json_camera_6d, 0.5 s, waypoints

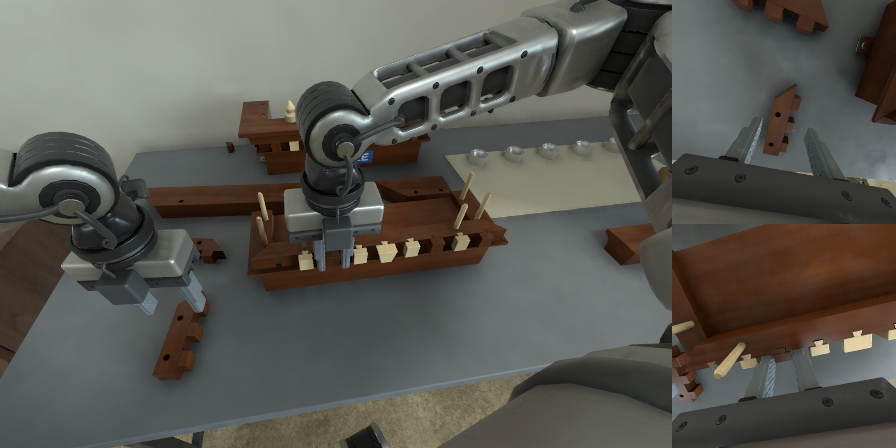R -4 52 416, -1 69 73, 99 -10 11, 24. L -221 107 388, 0 69 72, 100 -4 4, 56. Base. Head -24 46. Camera 1226, 0 -69 -72
{"right": {"position": [-0.004, 0.052, 0.416], "rotation": [-0.148, -0.720, 0.678, 0.989, -0.104, 0.106], "gripper": 0.024}, "left": {"position": [-0.221, 0.107, 0.388], "rotation": [-0.054, -0.718, 0.694, 0.999, -0.040, 0.036], "gripper": 0.056}, "base": [0.000, 0.000, 0.000], "head": [-0.417, 0.803]}

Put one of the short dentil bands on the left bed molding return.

{"right": {"position": [-0.003, 0.017, 0.381], "rotation": [-0.156, -0.720, 0.676, 0.988, -0.109, 0.111], "gripper": 0.024}, "left": {"position": [-0.220, 0.155, 0.414], "rotation": [-0.054, -0.718, 0.693, 0.999, -0.041, 0.035], "gripper": 0.056}, "base": [0.000, 0.000, 0.000], "head": [-0.416, 0.803]}
